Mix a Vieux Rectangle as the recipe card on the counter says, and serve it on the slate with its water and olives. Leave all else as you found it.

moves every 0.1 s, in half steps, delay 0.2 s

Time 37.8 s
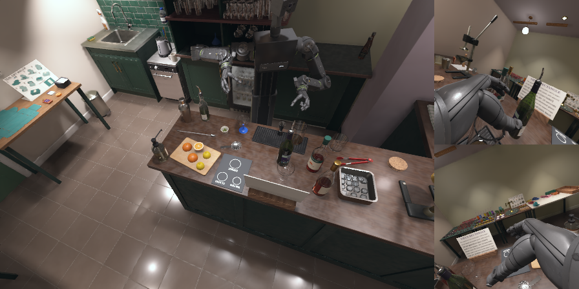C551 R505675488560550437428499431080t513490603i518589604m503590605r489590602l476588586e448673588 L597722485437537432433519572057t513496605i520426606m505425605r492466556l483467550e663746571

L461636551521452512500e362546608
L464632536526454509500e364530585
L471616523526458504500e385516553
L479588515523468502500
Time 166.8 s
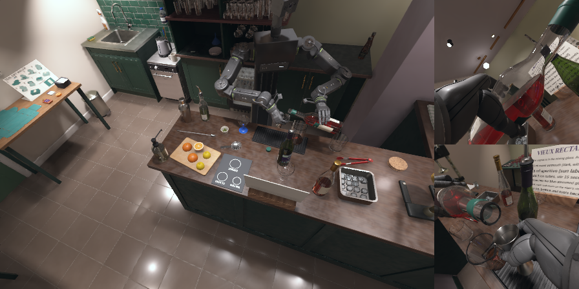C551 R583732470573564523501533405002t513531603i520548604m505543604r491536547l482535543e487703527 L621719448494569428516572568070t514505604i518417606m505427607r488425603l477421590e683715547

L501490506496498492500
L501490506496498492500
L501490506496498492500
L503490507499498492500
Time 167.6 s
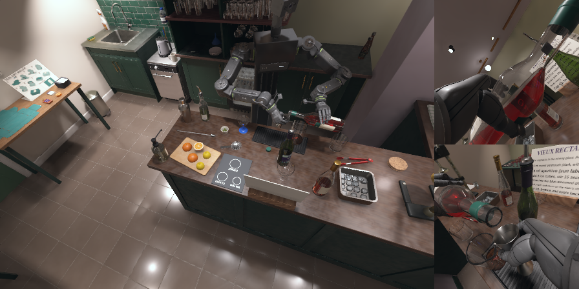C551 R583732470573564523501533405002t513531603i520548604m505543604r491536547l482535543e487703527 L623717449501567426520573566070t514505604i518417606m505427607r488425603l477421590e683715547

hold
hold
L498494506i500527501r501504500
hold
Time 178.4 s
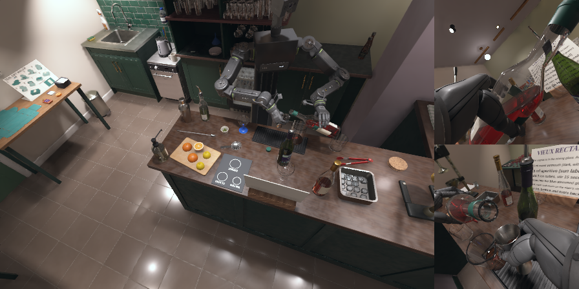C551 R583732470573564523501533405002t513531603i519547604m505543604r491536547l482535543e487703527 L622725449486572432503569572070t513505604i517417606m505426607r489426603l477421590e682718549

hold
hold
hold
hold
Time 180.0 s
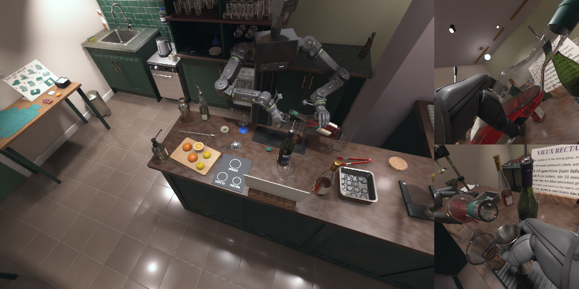C551 R583732470573564523501533405001t512531603i519547604m505543604r491536547l482535543e487703527 L622725449486572432503569572070t513505604i517417606m505426607r489426603l477421590e682718549

hold
hold
hold
hold
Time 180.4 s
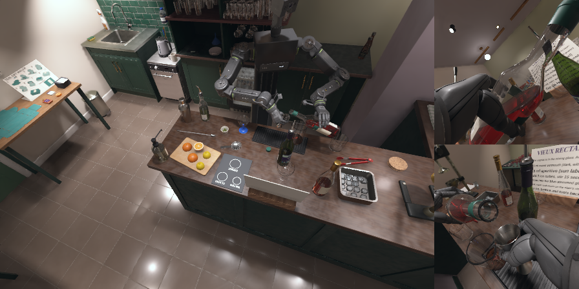C551 R583732470573564523501533405001t512531603i520547604m504543604r491536547l482535543e487703527 L622725449486572432503569572070t513505604i517417606m505426607r489425603l477421590e682718549

hold
hold
hold
hold
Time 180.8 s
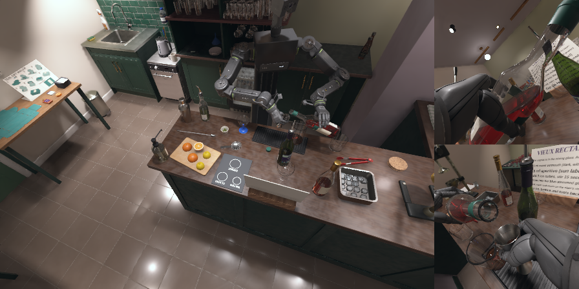C551 R583732470573564523501533405001t512531603i520547604m504543604r491536547l482535543e487703527 L622725449486572432503569572070t513505604i517418606m505426607r489425603l477421590e682718549

hold
hold
hold
hold
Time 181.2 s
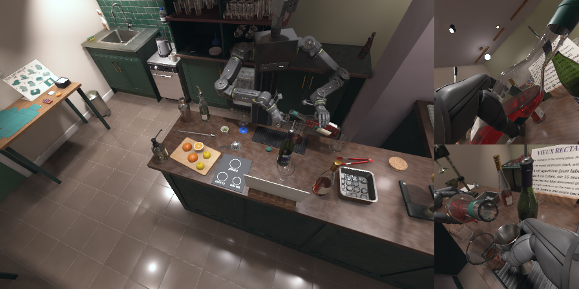C551 R583732470573564523501533405001t512531603i520547604m504543604r491536547l482535543e487703527 L622725449486572432503569572070t513505604i517418606m505426607r489425603l477421590e682718549

hold
hold
hold
hold
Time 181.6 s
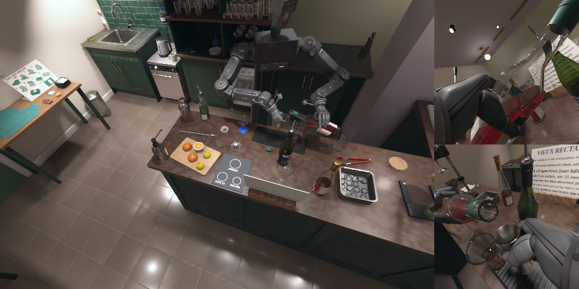C551 R583732470573564523501533405001t512531603i520547604m504543604r491536547l482535543e487703527 L622725449486572432503569572070t513505604i517418606m505426607r489425603l477421590e682718549

hold
hold
Rt501505499m500499500
hold
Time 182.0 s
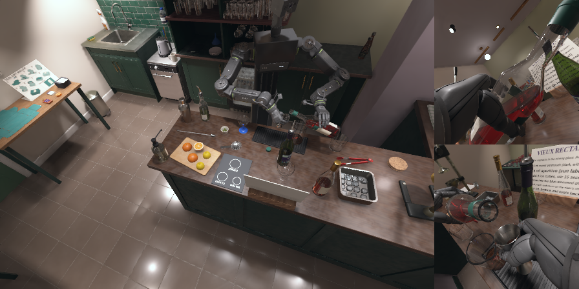C551 R583732470573564523501533405001t512531603i520547604m504543604r491536547l482535543e487703527 L622725449486572432503569572070t513505604i517418606m505426607r489425603l477421590e682718549

hold
hold
hold
hold
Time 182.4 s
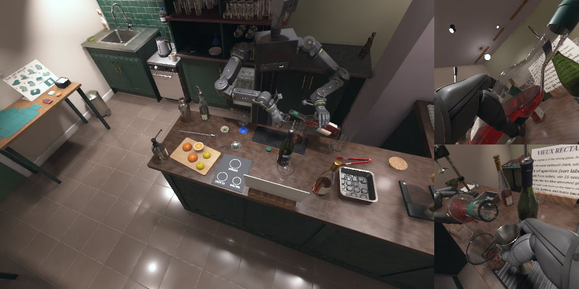C551 R583732470573564523501533405002t512531603i520547604m505543605r491536547l482535543e487703527 L622725449486572432503569572070t513505604i517418606m505426607r489425603l477421590e682718549

hold
hold
hold
hold
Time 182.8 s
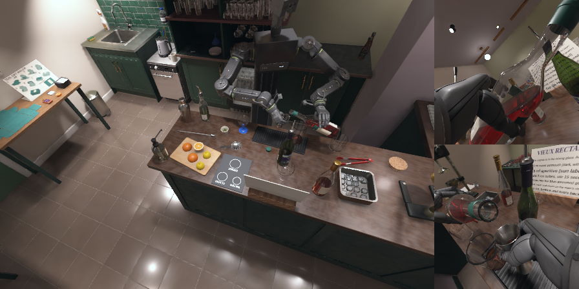C551 R583732470573564523501533405002t512531603i520547604m505543605r491536547l482535543e487703527 L622725449486572432503569572070t513505604i517418606m505426607r489425603l477421590e682718549

hold
hold
hold
hold
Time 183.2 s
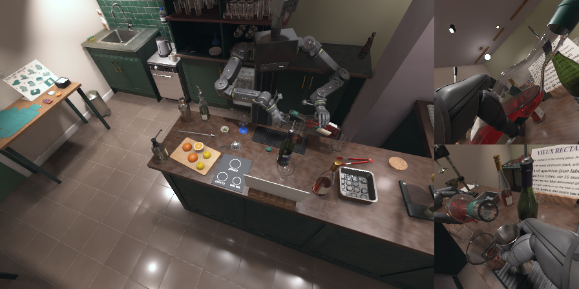C551 R583732470573564523501533405002t512531603i520547604m505543605r491536547l482535543e487703527 L622725449486572432503569572070t513505604i517418606m505426607r489425603l477421590e682718549

hold
hold
hold
hold
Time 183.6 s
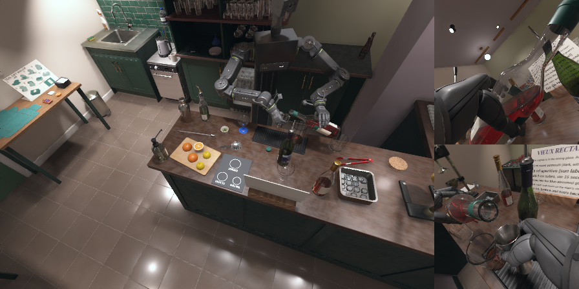C551 R583732470573564523501533405002t512531603i520547604m505543605r491536547l482535543e487703527 L622725449486572432503569572070t513505604i517418606m505426607r489425603l477421590e682718549

hold
Rt501506498i500496499m500498498
hold
hold
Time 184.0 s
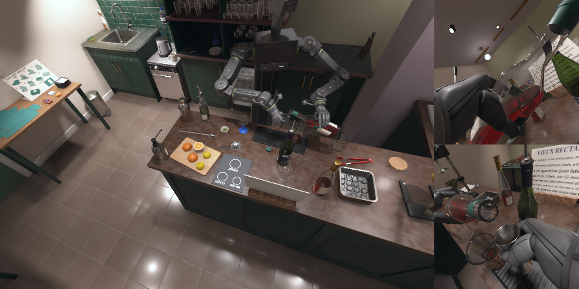C551 R583732470573564523501533405002t512531603i520547604m505543605r491536547l482535543e487703527 L622725449486572432503569572070t513505604i517418606m505426607r489425603l477421590e682718549

hold
hold
L498490506498500496500
L499488504496500492500
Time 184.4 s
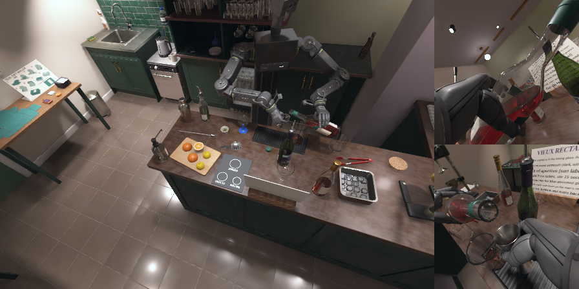C551 R583732470573564523501533405001t512531603i520547604m505543603r491536547l482535543e487703527 L622725449486572432503569572070t513505604i517418606m505426607r489425603l477421590e682718549

L499482504495500489500
Rm500499500 L499480504495500486500
L499478504495500484500
L501478506495500484500
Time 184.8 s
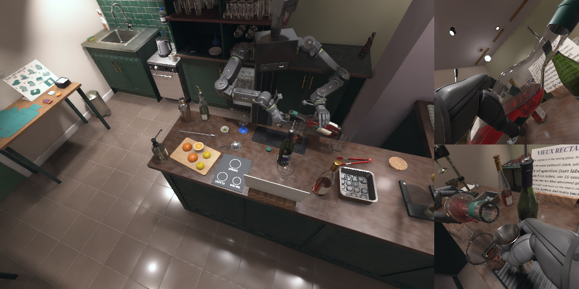C551 R583732470573564523501533405001t512531603i520547604m505543603r491536547l482535543e487703527 L622724449489571430506571571070t513505604i517418606m505426607r489425603l477421590e683718549

L502478504495502484500
L502478504495502484500
L500478503495500484500
L499478504495500484500
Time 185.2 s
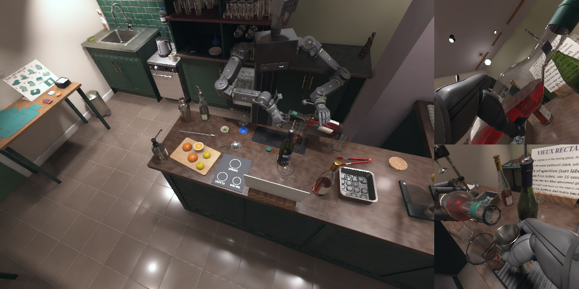C551 R582732470574564523501533405001t512531603i520547604m505543604r491536547l482535543e487703527 L622721449494569428512572568070t513505604i517418606m505426607r489425603l477421590e683716548

L499478504493500485500
L499480504495500486500
L499482504495500489500
L498484506
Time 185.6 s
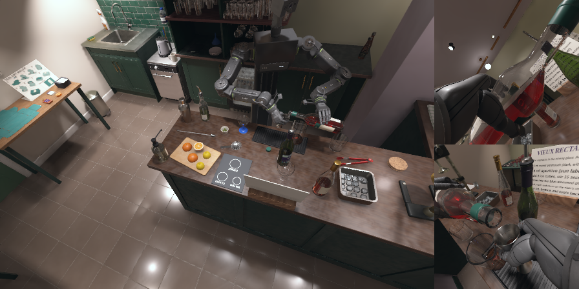C551 R583732470573564523501533405001t512531603i520547604m505543604r491536547l482535543e487703527 L623719448500567426518573566070t513505604i517418606m505426607r489425603l477421590e683715547

L498484506497500493500
L498486506
L498486506499500494500
L498488506498500496500
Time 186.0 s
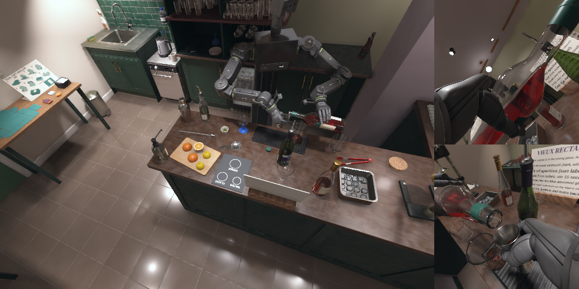C551 R583732470573564523501533405001t512531603i520547604m505543604r491536547l482535543e487703527 L623717448503566425521573565070t513505604i518418606m505426607r489425603l477421590e683714547

Lt502442490i501527501r499504500
hold
hold
hold
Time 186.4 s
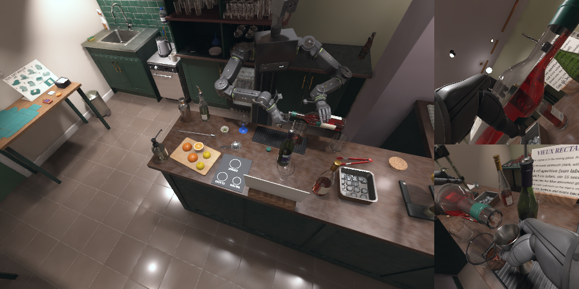C551 R582732470573564523501533405001t512531603i520547604m505543604r491536547l482535543e487703527 L623716448504565424522573564070t513505604i518417606m505426607r489425603l477421590e683714547

hold
Rt502506499i498495499m500499500
L496496505502500501500
L496504505504500508500
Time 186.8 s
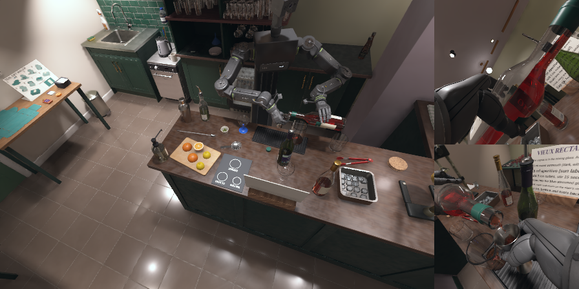C551 R583732470573564523501533405001t512531603i520547604m505543604r491536547l482535543e487703527 L623716448504565424522573564070t513505604i519417606m505426607r488425603l477421590e683714547

L495516506508500516500e497506500
L495528506510500527500e495512504
Rt501509497i500496499m500496498 L493536507514500532500e494518505
L494534508514500532500e493518507
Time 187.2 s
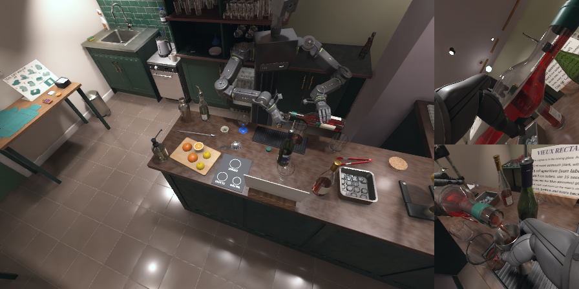C551 R582732470574564523501533405002t513530603i519547604m505543604r491536547l482535543e487703527 L623718448500567426518573566070t513505604i519417606m505426607r488425603l477421590e683715547

L495526506511500525500e494514505
Le496508502
L496502505503500507500
Li499527501r501504500
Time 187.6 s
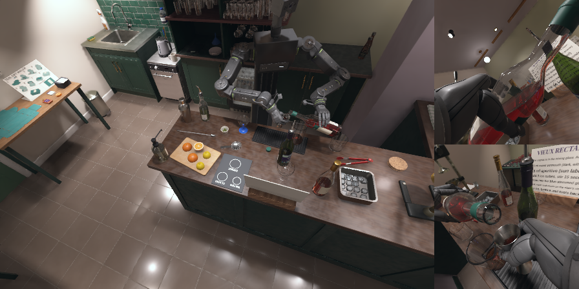C551 R583732470573564523501533405001t513531603i520547605m505542604r491536547l482535543e487703527 L622725449487572431505570572070t513505604i519417606m505426607r488425603l477421590e682718549

hold
L498494506
hold
hold
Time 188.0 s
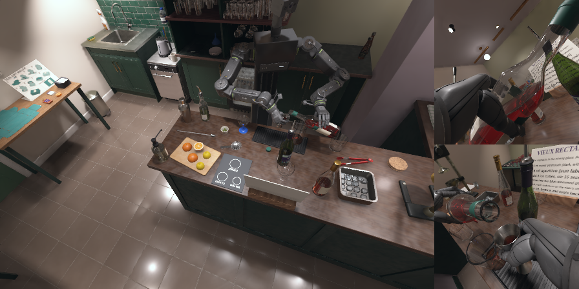C551 R582732470574564523501533405001t513531603i520547605m505542604r491536547l482535543e487703527 L621725449486572432504569572070t513505604i518417606m505426607r489425603l477421590e682719549

hold
hold
hold
hold
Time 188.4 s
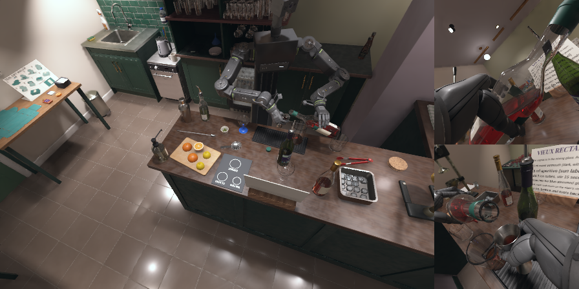C551 R583732470573564523501533405001t513531603i520547605m505542604r491536547l482535543e487703527 L621726449486572432504569572070t513505604i518417606m505426607r489425603l477421590e682719549

hold
hold
hold
hold
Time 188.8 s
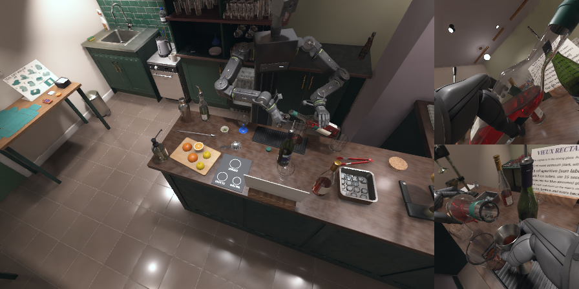C551 R583732470574564523501533405001t513531603i520547605m505542604r491536547l482535543e487703527 L621725449486572432504569572070t513505604i518417606m505426607r489425603l477421590e682719549

hold
hold
hold
hold
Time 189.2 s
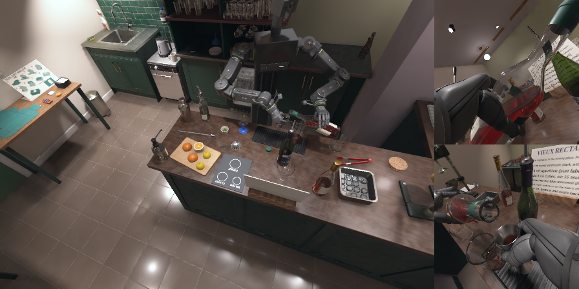C551 R583732470573564523501533405001t513531603i520547605m505542604r491536547l482535543e487703527 L621725449486572432504569572070t513505604i518417606m505426607r489425603l477421590e682719549

hold
hold
hold
hold
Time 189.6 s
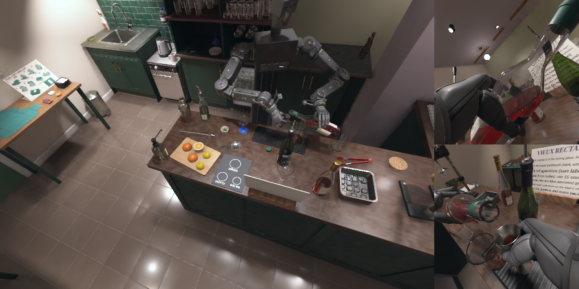C551 R583732470573564523501533405001t513531603i520547605m505542604r491536547l482535543e487703527 L621725449486572432504569572070t513505604i518417606m505426607r489425603l477421590e682719549

hold
hold
hold
hold
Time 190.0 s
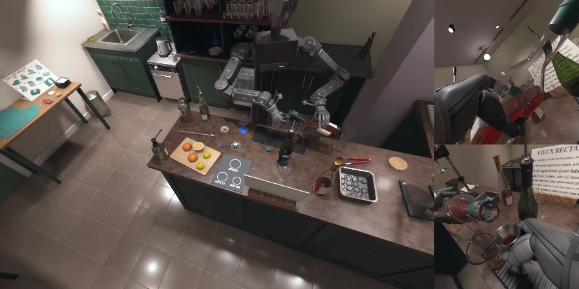C551 R583732470573564523501533405001t513531603i520547605m505542604r491536547l482535543e487703527 L621725449486572432504569572070t513505604i518417606m505426607r489425603l477421590e682719549

hold
hold
hold
hold
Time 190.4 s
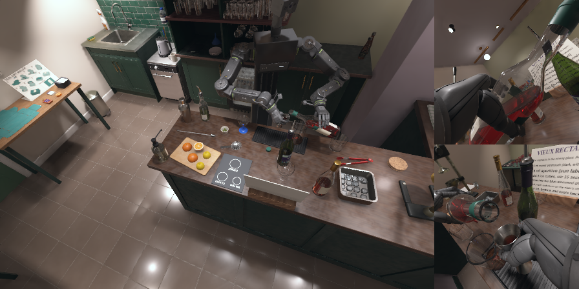C551 R583732470573564523501533405001t513531603i520547605m505542604r491536547l482535543e487703527 L621725449486572432504569572070t513505604i518417606m505426607r489425603l477421590e682719549

hold
hold
hold
hold
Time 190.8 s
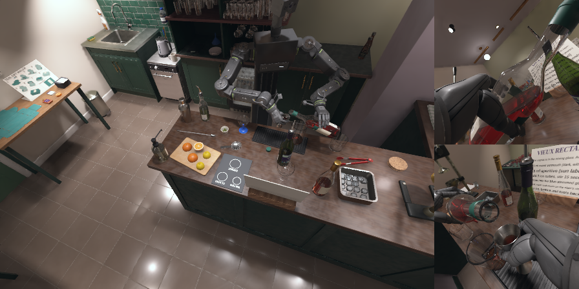C551 R583732470573564523501533405001t513531603i520547605m505542604r491536547l482535543e487703527 L621725449486572432504569572070t513505604i518417606m505426607r489425603l477421590e682719549

hold
hold
hold
hold
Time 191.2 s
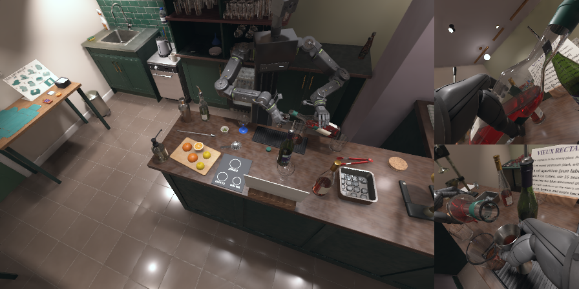C551 R583732470573564523501533405001t513531603i520547605m505542604r491536547l482535543e487703527 L621725449486572432504569572070t513505604i518417606m505426607r489425603l477421590e682719549

hold
hold
hold
hold
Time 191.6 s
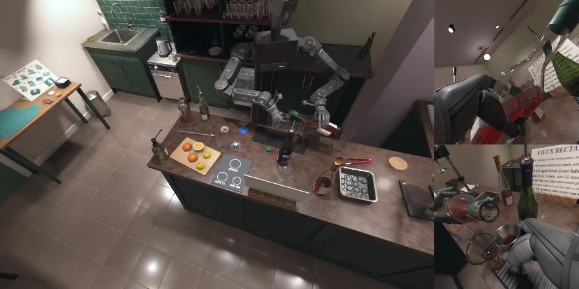C551 R583732470573564523501533405001t513531603i520547605m505542604r491536547l482535543e487703527 L621725449486572432504569572070t513505604i518418606m505426607r489425603l477421590e682719549

hold
hold
hold
hold
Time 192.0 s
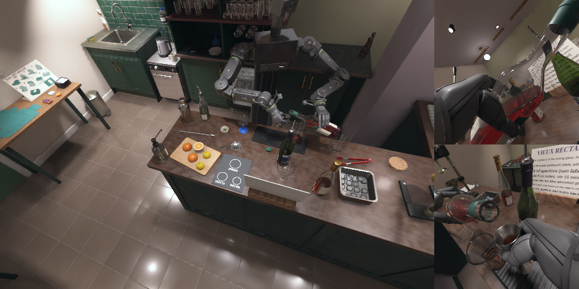C551 R583732470573564523501533405001t513531603i520547605m505542604r491536547l482535543e487703527 L621725449486572432504569572070t513505604i518418606m505426607r489425603l477421590e682719549

hold
hold
hold
hold
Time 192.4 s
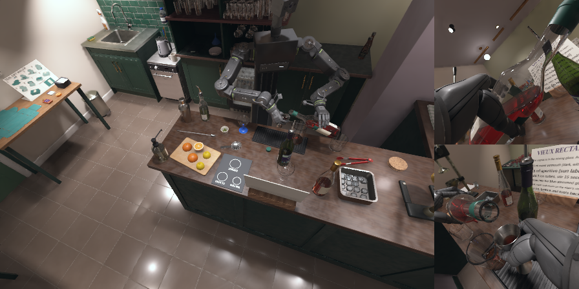C551 R583732470573564523501533405001t513531603i520547605m505542604r491536547l482535543e487703527 L621725449486572432504569572070t513505604i518418606m505426607r489425603l477421590e682719549

hold
hold
hold
hold
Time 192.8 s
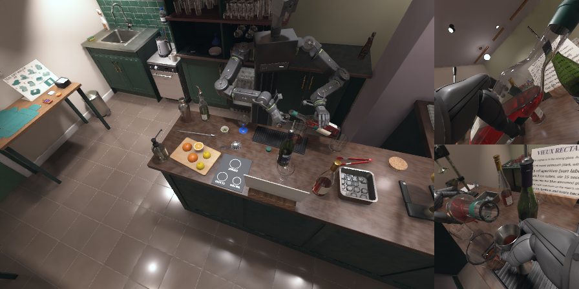C551 R583732470573564523501533405001t513531603i520547605m505542604r491536547l482535543e487703527 L621725449486572432504569572070t513505604i518418606m505426607r489425603l477421590e682719549

hold
hold
hold
hold
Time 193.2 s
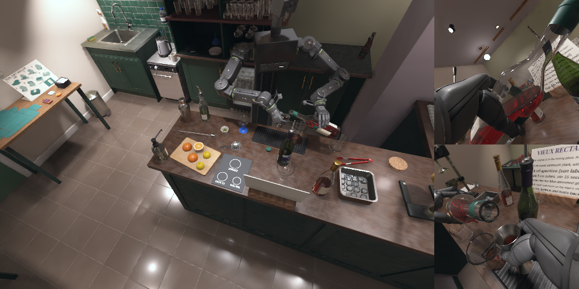C551 R583732470573564523501533405001t513531603i520547605m505542604r491536547l482535543e487703527 L621725449486572432504569572070t513505604i518418606m505426607r489425603l477421590e682719549

hold
hold
hold
hold
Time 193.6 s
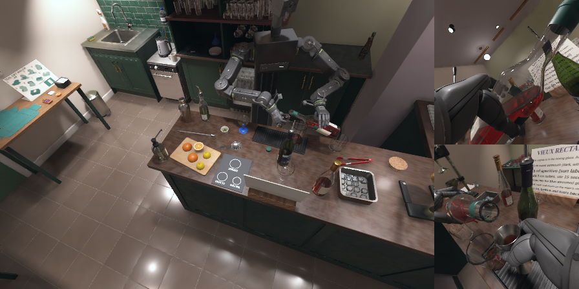C551 R583732470573564523501533405001t513531603i520547605m505542604r491536547l482535543e487703527 L621725449486572432504569572070t513505604i518418606m505426607r489425603l477421590e682719549

hold
hold
hold
R495498504495502496500 L495486506502500504500
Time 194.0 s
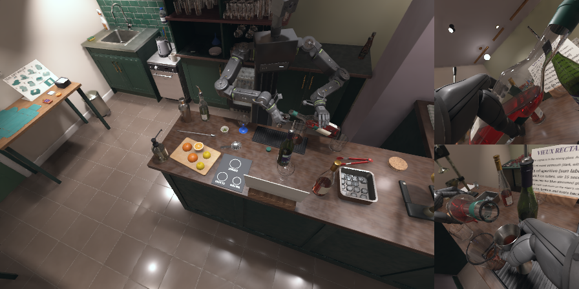C551 R583732470573564523501533405001t513531603i520547605m505542604r491536547l482535543e487703527 L621725449486572432504569572070t513505604i518418606m505426607r489425603l477421590e682719549

R490498503490504490500 L490476507505500511500
R486500502480506480500 L486458509510498524500
R483502500469508475500 L483448513513496537500e499486487
R496500492459506478500 L499452514516494549500e506490499
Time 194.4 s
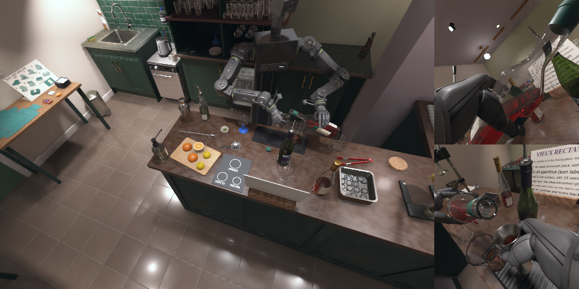C551 R582732470576562520501529404001t513531603i520547605m505542604r491536547l482535543e485705529 L621724449483572433501568573070t513505604i518418606m505426607r489425603l477421590e682718548

R516498482453504490500 L523466516518492557500e515494516
R544494463445502507500 L549482518516490563500e525498533
R570494452440502521500 L566492521516486566500e532498545
R589498459441502527500 L577496524516486566500e534496552
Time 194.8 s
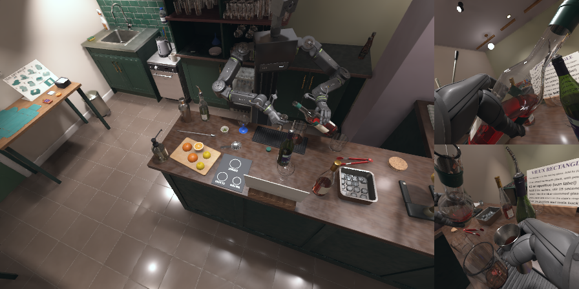C551 R582732467582557504500506400001t513531603i520547605m505542604r491536547l482535543e486711532 L620718451464571439480557579070t513505604i518418606m504426607r489425603l477421590e685717550

R595504478446500527500 L578498525516484566500e534494555
R580506499459500519500 L576498528516484566500t504442490i499527501r501506500e535492557
R556506511471500513500 L570496529517484565500e531490552
R531504512 L563496529517486562500e526488549
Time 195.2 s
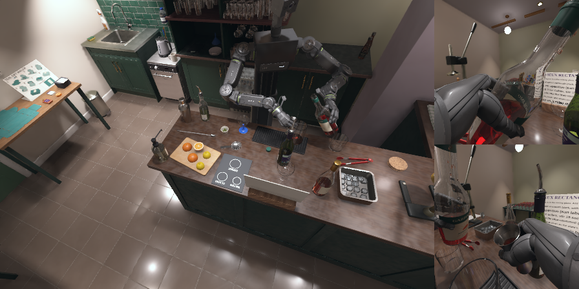C551 R596733459573567484502475403001t513531603i520547605m505542604r491536547l482535543e500717528 L633718454443558442454536581070t511504604i518418606m504426607r489425603l477421590e691716560

L553496526514488555500e521490542
L538496520511490543500e515492531
L525496513507492527500e510494517
L511494508t507442490r500507500e505496506
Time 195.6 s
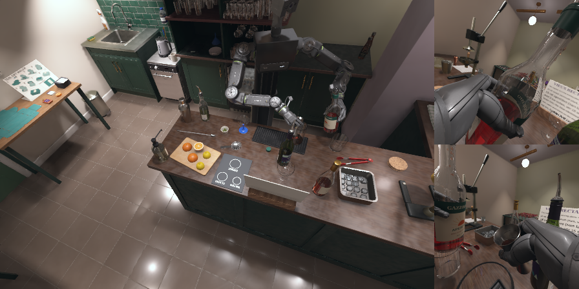C551 R602734460570568478503466406001t513531603i520547605m505542604r491536547l482535543e504720528 L643717458430541442440509579070t510504604i517417606m504426607r489425603l477421590e695715568

L505494506e502498501
L500494507502500501500e501498498
Le500498497
hold
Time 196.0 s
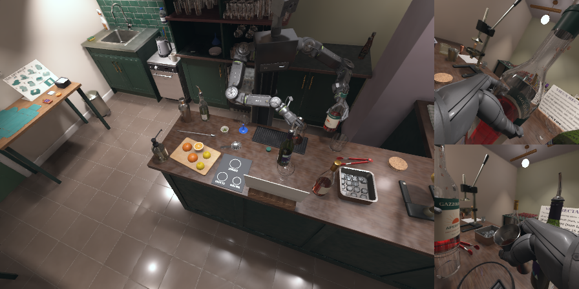C551 R602734460570568478503466406001t513531603i520547605m505542604r491536547l482535543e504720528 L646717458428536441437501578070t510504604i517417606m504426607r489425603l477421590e696714570

L496494505t508442490m500519496r500506500
hold
hold
R495498504
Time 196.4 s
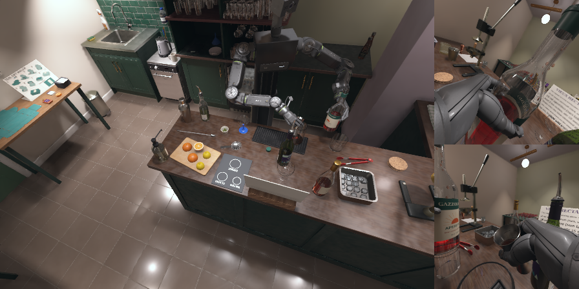C551 R602734460570568478503466406001t513531603i520547605m505542604r491536547l482535543e504720528 L646717459427536441437500578070t511504604i517417606m503426607r488425603l477421590e696714570

Lt509442490r501505500
hold
hold
hold
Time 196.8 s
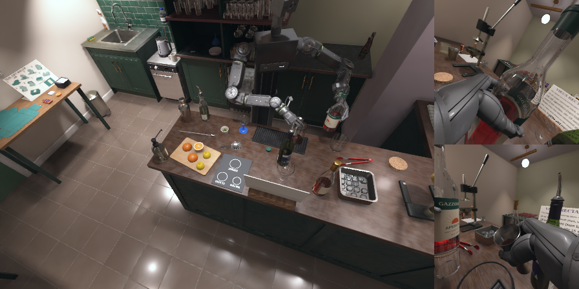C551 R602734460570568478503466406001t513531603i520547605m505542604r491536547l482535543e504720528 L646717459427536441437500578070t512504604i517417606m503426607r488425603l477421590e696714570

Lr500504500
hold
hold
hold
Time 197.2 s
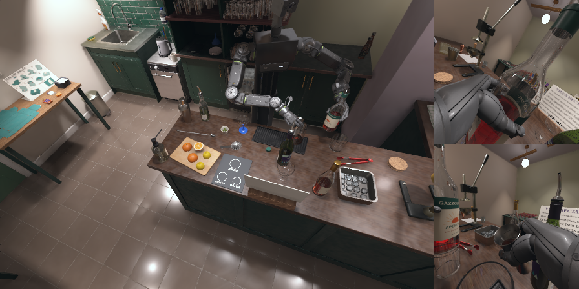C551 R602734460570568478503466406001t513531603i520547605m505542604r491536547l482535543e504720528 L646717459427536441437500578070t513504604i517417606m503426607r489425603l477421590e696714570

hold
R495498504495500504500
R496502502489500509500
R496506499479500515500
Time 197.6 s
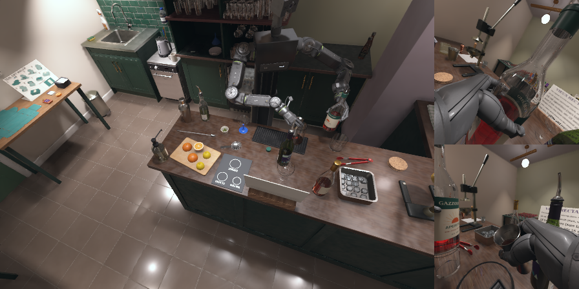C551 R602734460570568478503466406001t513531603i520547605m505542604r491536547l482535543e504720528 L646717459427536441437500578070t513504604i517417606m503426607r488425603l477421590e696714570

R497510498470500520500
R497514498465500524500
R496514499461502526500
R496514499464502526500e511512505
